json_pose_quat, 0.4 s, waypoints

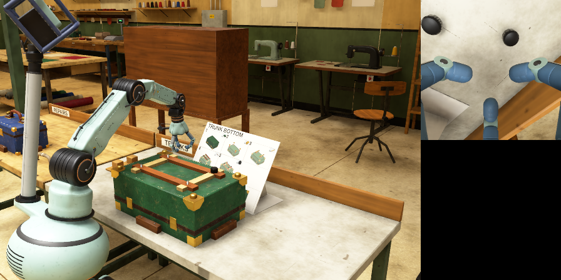R 623 146 103, 12 1 -99, 98 12 12, 44, tips 0 -30 132, 26 15 133, -26 15 132. Base. Camera -726 -1255 774, 71 63 -31, 66 -75 -1
{"arm": {"position": [0.623, 0.146, 0.103], "rotation": [0.042, 0.661, 0.748, 0.045], "gripper": 0.044, "thumb": [0.000, -0.030, 0.132], "index": [0.026, 0.015, 0.133], "middle": [-0.026, 0.015, 0.132]}, "base": [0.000, 0.000, 0.000]}

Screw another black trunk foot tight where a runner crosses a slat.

{"arm": {"position": [0.646, 0.182, 0.055], "rotation": [0.026, 0.567, 0.823, 0.017], "index": [0.026, 0.015, 0.132]}}
